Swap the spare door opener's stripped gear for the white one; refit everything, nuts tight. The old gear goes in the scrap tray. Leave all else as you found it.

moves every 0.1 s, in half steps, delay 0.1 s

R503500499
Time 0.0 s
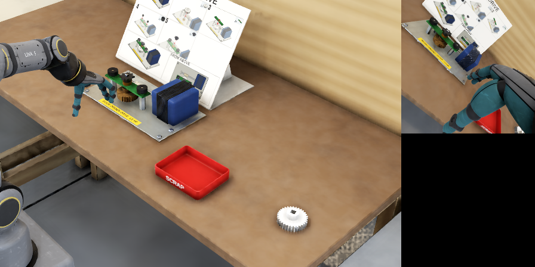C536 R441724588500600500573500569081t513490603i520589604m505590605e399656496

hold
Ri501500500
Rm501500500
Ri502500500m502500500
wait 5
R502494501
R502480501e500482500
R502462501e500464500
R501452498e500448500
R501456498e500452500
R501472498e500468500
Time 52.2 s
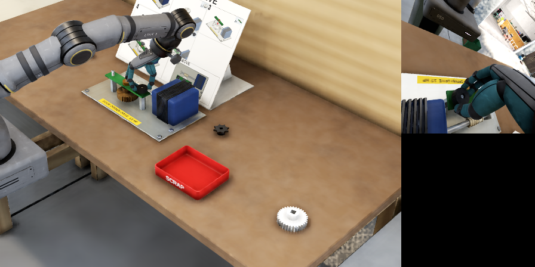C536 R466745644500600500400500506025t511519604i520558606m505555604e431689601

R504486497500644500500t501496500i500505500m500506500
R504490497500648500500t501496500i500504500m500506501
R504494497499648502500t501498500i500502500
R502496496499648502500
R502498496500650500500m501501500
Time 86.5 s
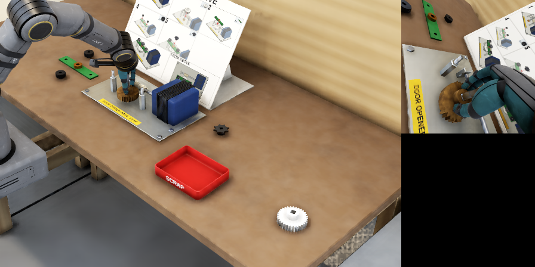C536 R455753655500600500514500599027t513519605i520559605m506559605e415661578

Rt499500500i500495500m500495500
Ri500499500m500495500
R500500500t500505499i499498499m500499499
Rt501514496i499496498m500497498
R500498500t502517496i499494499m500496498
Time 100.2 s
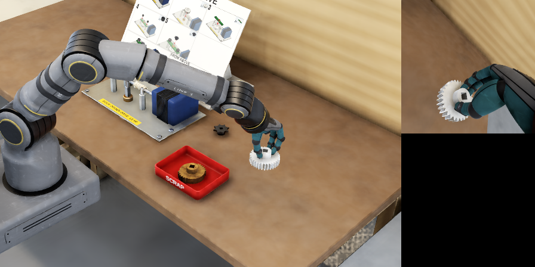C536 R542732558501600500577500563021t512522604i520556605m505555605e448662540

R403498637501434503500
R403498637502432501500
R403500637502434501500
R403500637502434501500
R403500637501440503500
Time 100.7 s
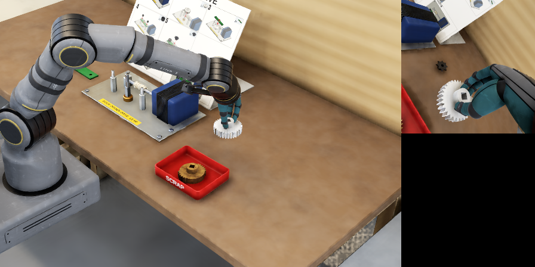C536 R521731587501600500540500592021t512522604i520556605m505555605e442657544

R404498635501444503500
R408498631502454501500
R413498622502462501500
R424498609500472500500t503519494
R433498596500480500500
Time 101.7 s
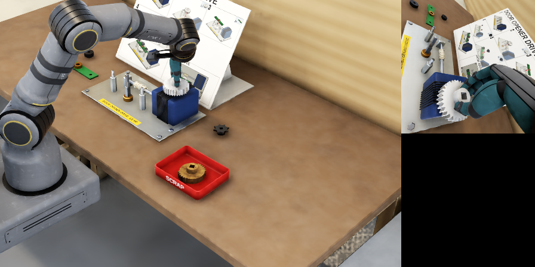C536 R490731632500600500493500600021t513522604i520556606m505555605e442656556

hold
R501498503
hold
hold
B500501500
B498508500
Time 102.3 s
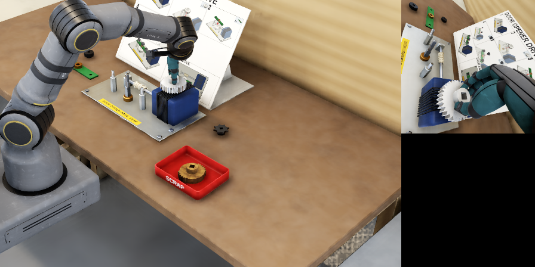C536 R489731634500600500492500600021t513522604i520556606m505555605e442656557

B495522500
B491537500
B488550500
B486557500
B486559500
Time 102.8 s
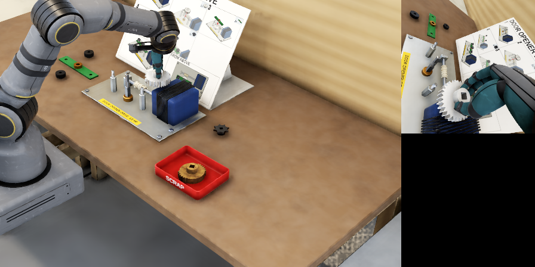C536 R475731642500600500492499600021t513522604i520556606m505555605e431656564

B487554500
B489546500
R504500497 B492533500
B496517500
hold
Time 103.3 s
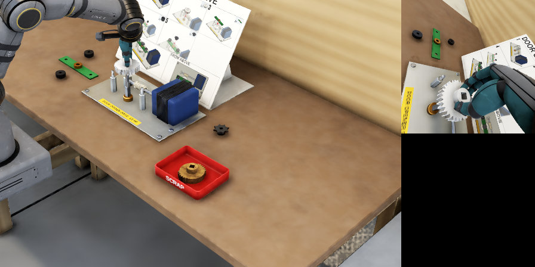C536 R455731656500600500492500600021t513522604i520556606m505555605e409656578

hold
hold
hold
hold
hold
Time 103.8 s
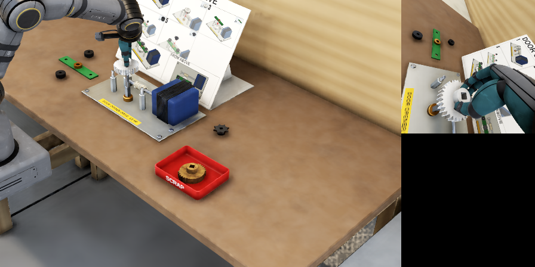C536 R455731656500600500492500600021t513522604i520556606m505555605e408656579

R501504498
R502508496501500503500
R503512495500498504500
R505516496
R504520497
R500524500
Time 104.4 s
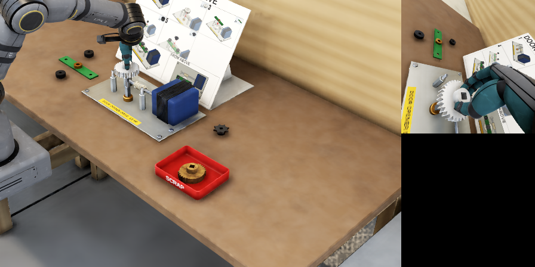C536 R456733655498600500491499600021t513522604i520556606m505555605e410657578

R500526500
R500528500
R500528500
R500528500
R500526500
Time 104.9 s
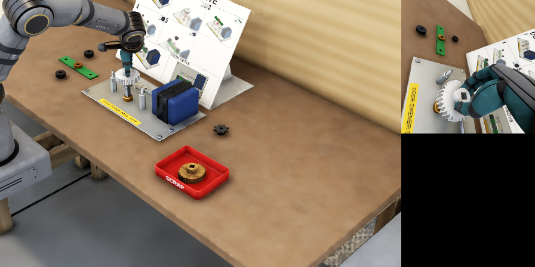C536 R456739655498600500491499600021t513522604i520556606m505555605e413658578

R501526498
R503526499
R501526498
R502520501
R500512500
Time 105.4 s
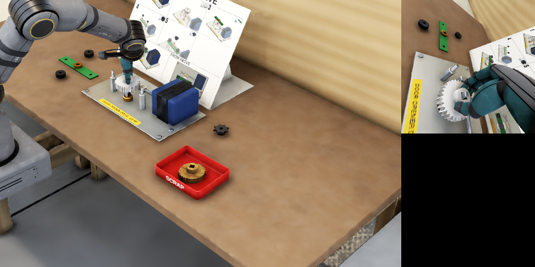C536 R456745655498600500491499600021t513522604i520556606m505555605e415660579

hold
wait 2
R501500498
hold
R501502498
R502504501
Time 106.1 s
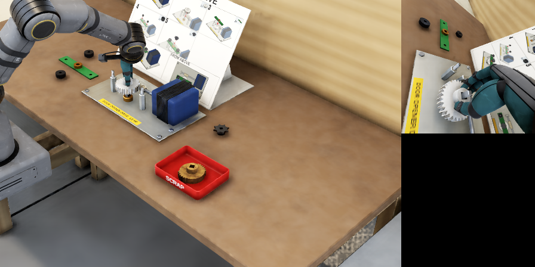C536 R455746655498600500491499600021t513522604i520556606m505555605e416661578

R502510501500498500500
R502514501
R501518498
R501522498t501518495
R501522498
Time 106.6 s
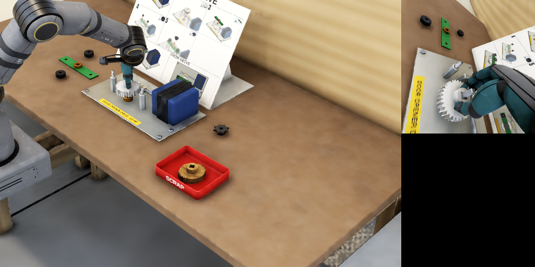C536 R456749655498600500490499599021t513522604i520556606m505555605e418662579

R500522500
R500516500
R500512500
hold
hold
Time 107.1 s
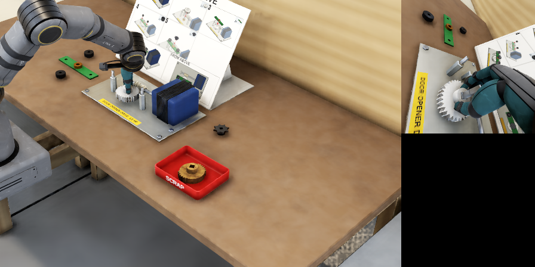C536 R455753655498600500490499599021t513522604i520556606m505555605e420664579

hold
R503500499500502500500t501509498i499494499m500496499
Rt500501500i500499500m500499500
R503500499500504500500t500499500i500501500m500501500
Rt500498500i500502500m500502500
R500492500t500498500i500502500m500502500
R500480500t500497500i500503500m500503500
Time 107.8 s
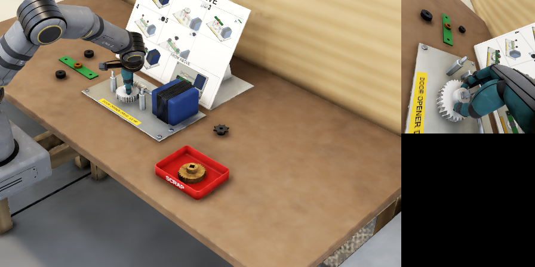C536 R456753655498600500492499600025t513520605i521559606m505557605e419664579

R500458500t500493500i500508500m500508500
R500440500t500499500i500501500m500502500
R500430500t500497500i499502499m500504500
R499432502t500499500
R489444512500502500500
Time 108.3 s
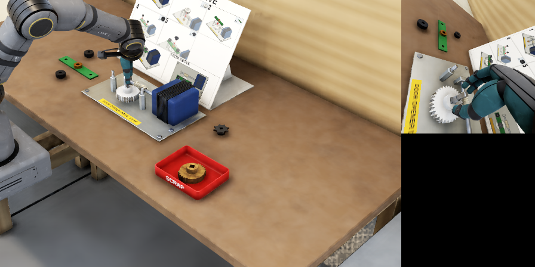C536 R456743655498600500492499600034t513516605i520562606m505562605e415660578

R475458527500506500500i500501500
R449476555500516500500
R429488578500528500500
R408498597498544499500
R401502605498558499500
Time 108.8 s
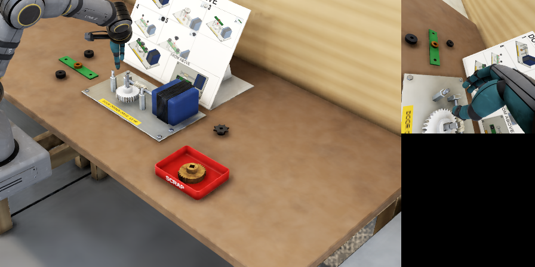C536 R447736665498600500503500600036t513515605i520564605m505564605e407656582

R404502599498562499500
R415502591501560498500
R422502582501556498500
R421510583501554498500
R420522587501556498500
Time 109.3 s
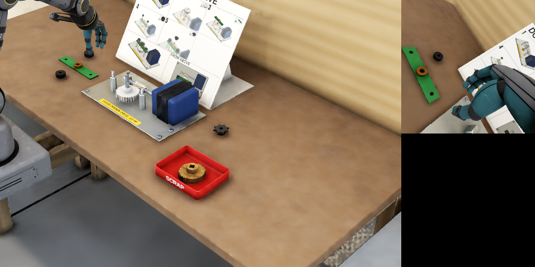C536 R428737684498600499544501590036t513515605i520564605m505564605e393652596

R424538582502550496500
R437552571500542496500
R457560550500528496500
R474560529501518498500
R488550514
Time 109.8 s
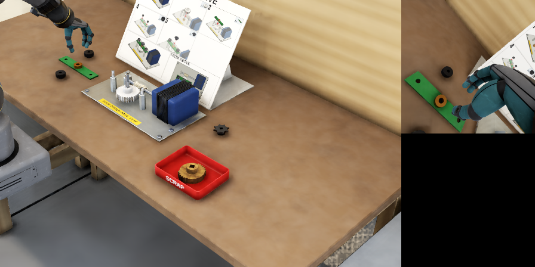C536 R414746700500600499569501572036t513515605i520564605m505564605e382658612

R495536506
R501520503500502500500
hold
R503502499
hold
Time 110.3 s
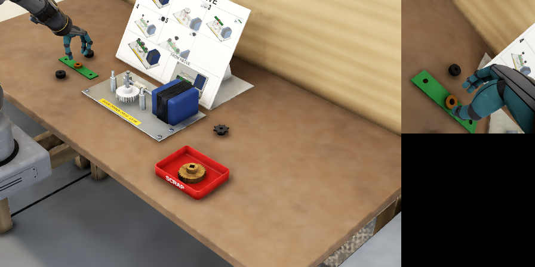C536 R413752701500600500571500570036t513515605i520564605m505564605e379662618

hold
hold
hold
R502498496
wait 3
R503514499
R501528498
R500540500
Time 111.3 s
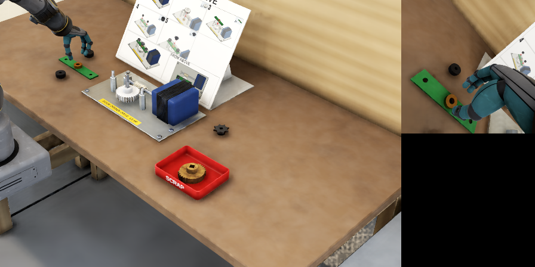C536 R413753701500600500571500570036t513515605i520564605m505564605e379662618

R500538500t500504500i500497500m500497500
R500530500t500506500i500495500m500495500
R503522499m500495500
R503514499t500505500i500495500m500495500
Rt500505500i500495500m500495500
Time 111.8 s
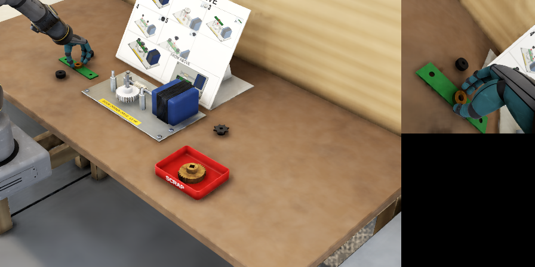C536 R412760701500600500571500570028t513520605i520560605m505560605e378665621

Rt500500499i500495500m500495500
Rt500499500i500495500m500499500
R501500498t500504499i500499500m500498499
Rt501512498i500497499m500496498
Rt501517496i499495498m500493497
hold
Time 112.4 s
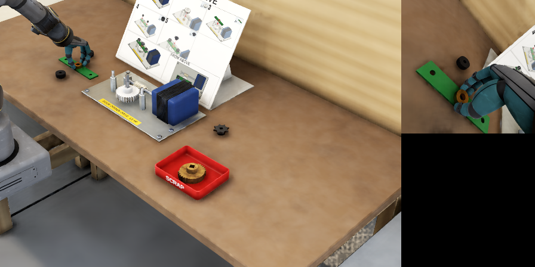C536 R413761701500600500571500570022t513521604i520555606m506557606e378665622

R502498501500498500500t502515496i499493498m499491497
R500494500
R500482500t502515496
R503468499m500491496
R505442496t502516495i498491497m500495498
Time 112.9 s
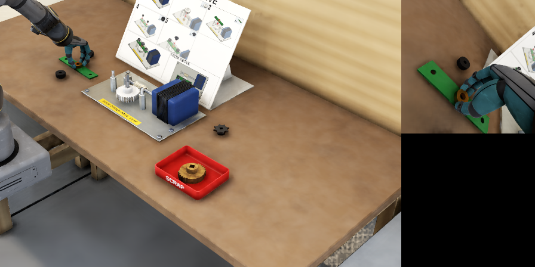C536 R412760701500600500571500571019t512524604i520556605m505554605e378665621

R509418491
R516398481
R528396472
R543408455
R557428442
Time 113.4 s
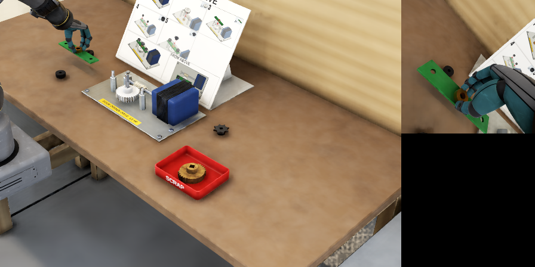C536 R415744699500600500571500571018t513524604i520556605m505553605e381658612

R573452423
R587472410
R598484397
R602490393
R601492395
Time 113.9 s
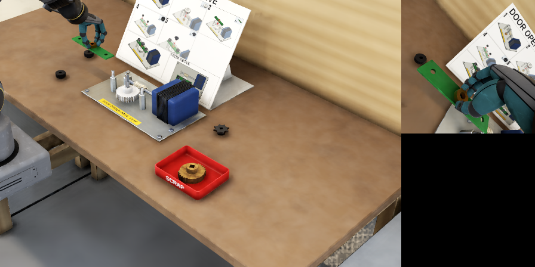C536 R430734683500600500571500571018t513524604i520556605m505553605e384652598

R596494401
R585494413
R572494425
R559494438
R546494449
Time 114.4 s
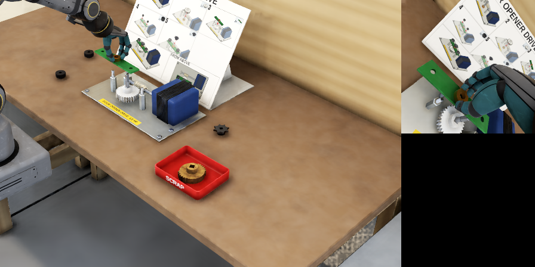C536 R449733662500600500571500571018t513524604i520556605m505553605e387650590

R533496465
R523498476
hold
hold
hold
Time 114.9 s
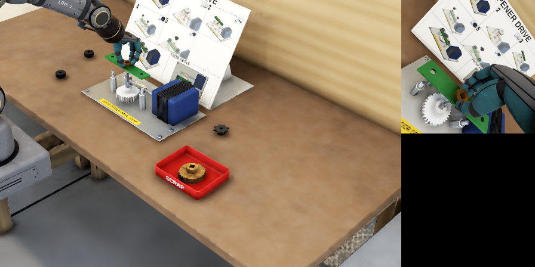C536 R456732655500600500571500571018t513524604i520556605m505553605e388649588

hold
R499504497502500496500
R498512495503498495500i499489497m500496499
R498520495
R500524496504498497500
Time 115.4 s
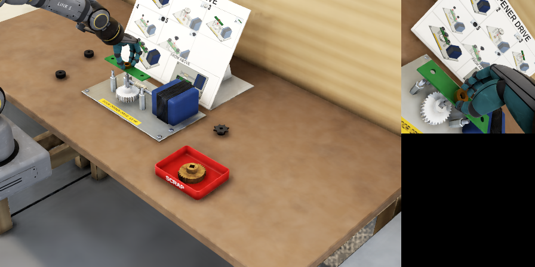C536 R456734654502600501570498571018t513524604i520556605m505554605e388649587

R501524498
R500522500
R500520500
R500518500
R501514498
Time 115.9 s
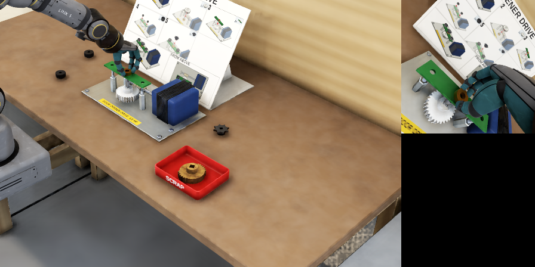C536 R455739654502600502570497571018t512524604i521556605m505554605e389650588

hold
R500502500
hold
hold
Rt503514495
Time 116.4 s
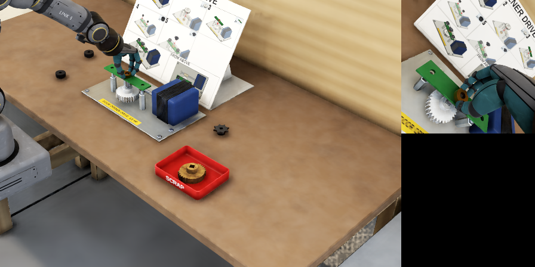C536 R455741654502600502570497571018t512525604i521556605m505554605e390650589

R503498499
hold
hold
R500498500501500498500
R500500500502502496500
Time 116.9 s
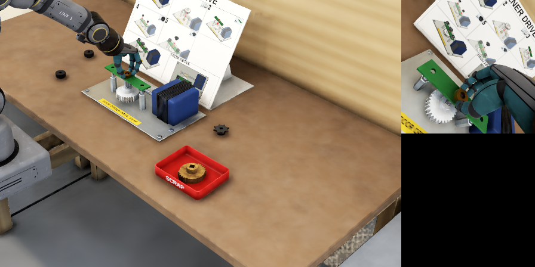C536 R455741654502600502570497571018t513524604i521556605m505554605e390650589

hold
R501502498502502496500
R501508498
R501514498
R501518498
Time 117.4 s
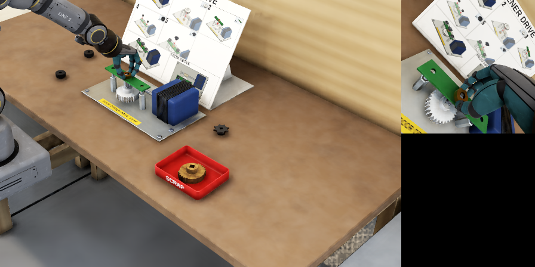C536 R455742654505600503571494571018t513524604i521556605m505554605e390650589

R503520499
R501520498
R500520500t502514496i498488496
R500514500
R502510501
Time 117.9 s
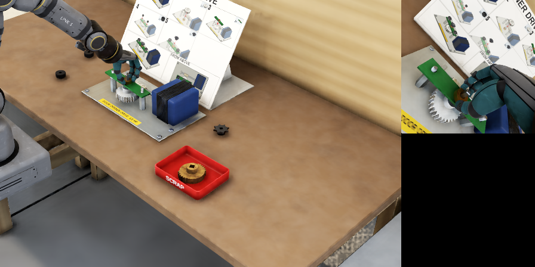C536 R455746654505600503571494571018t513524604i521556605m505553605e392651591

hold
hold
hold
R501500498t501508498i499494498m500498499
R501500498500502500500t500499500i500499500m500499500
Ri500501500m500501500
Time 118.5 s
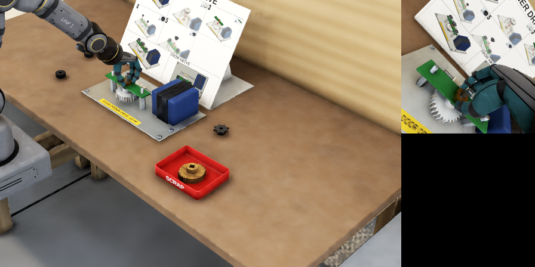C536 R455747654505600503571494571018t513524604i521556605m505553605e393651591

R501498498500504500500t500498500i500502500m500502500
R501488498t500498500i500502500m500503500
R500476500t500497500i500503500m500503500
R500456500t500494500i499506500m500508500
R499444502t500498500i499502500m500504500
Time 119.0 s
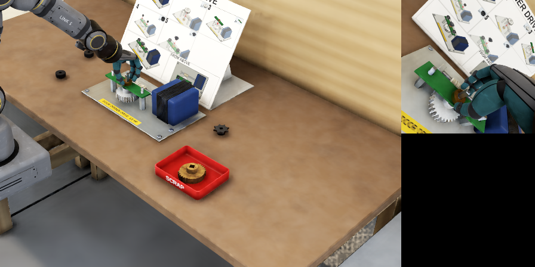C536 R455745654505600503572494569025t513520604i521559605m505556605e391651591

R489444508500496500500t500494500i499505500m500508500
R473456518498492499500
R445474533497476501500
R422490548496456500500
R409498555495434502500
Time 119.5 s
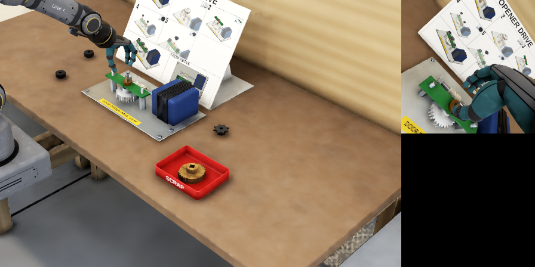C536 R450736658505600503566495575039t513514604i520565605m505565605e386649588

R408500556495418502500
R407500558496406503500
R403500563496390503500
R397502564496378503500
R395506565496372503500
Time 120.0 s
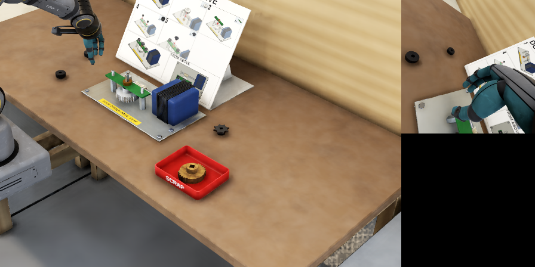C536 R429736670503600500508499600039t513514604i520565605m505565605e387649589

R397514564498374504500e563534561
R401524562498384504500
R408538556498398504500
R424550547498422504500
R442558533500444504500
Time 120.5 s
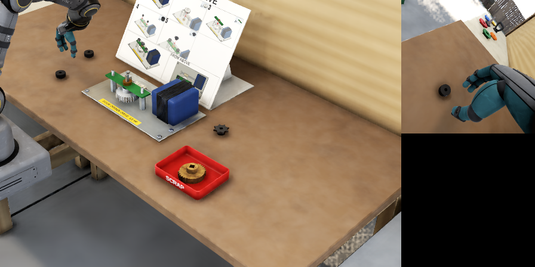C536 R408740683502600500430501571039t513514604i520565605m505565605e398656601

R468558519501466503500
R481550511502482501500
R493538505500492500500
R497524501
hold
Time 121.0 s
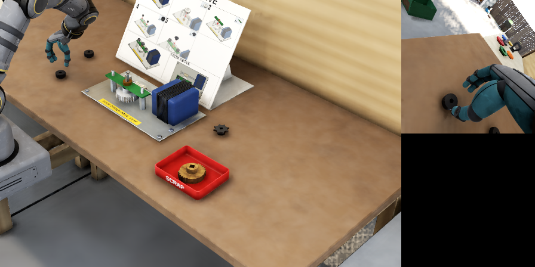C536 R401751687500600500416500555039t513514604i520565605m505565605e404664611

hold
R501500498
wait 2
R500514500
R500528500
R500538500
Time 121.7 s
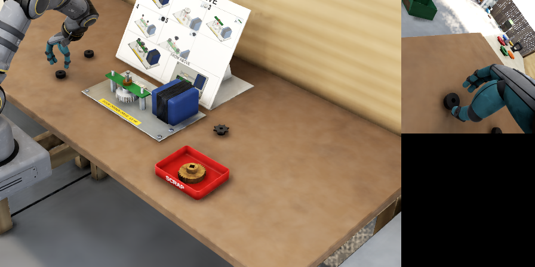C536 R401753687500600500416500555039t513514604i520565605m505565605e404665612

R500538500t500503500i500497500m500498500
R500530500t500505500i500495500m500495500
R500522500i500495500
R501512498t500504500i500495500m500495500
R501506498t500503500i500495500m500495500
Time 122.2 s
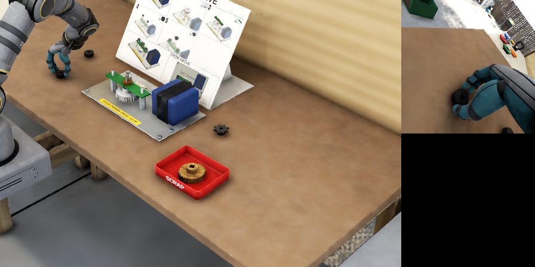C536 R401760687500600500416500555032t513517604i520561605m505562605e407668614

Rt500503500i500495500
Rt500503500m501495500
Rt500498500i500500499m501495500
Rt499500500i500498499m501500500
Rt500507499i499495499m500499499
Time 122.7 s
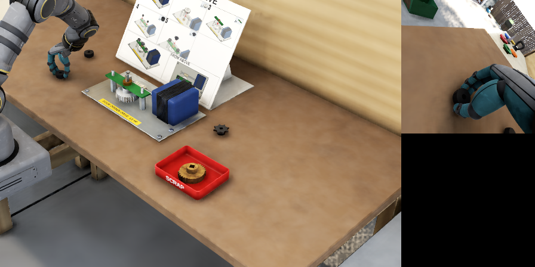C536 R401761687500600500416500555026t513519604i520557606m506556605e407668614

Rt501514497i499493499m499497498
Rt501511498i499495499
R502494501t502511498i499494499
R502480501m500496499
R503462499t502512497i499492498
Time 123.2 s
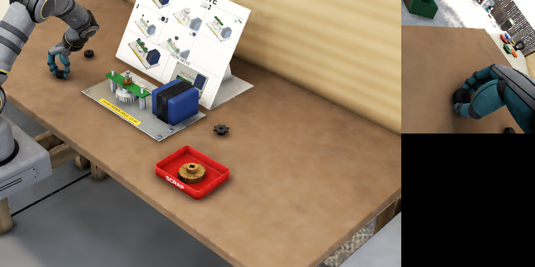C536 R401761687500600500416500555024t513520604i520556605m505556605e407668614

R507434495502496501500t501512497m500495499
R515410488500494500500
R532400478500488500500t501513497i499491498m500495498
R551404466500484500500t501514497
R578422448499476502500t501515496i499490497m500494497
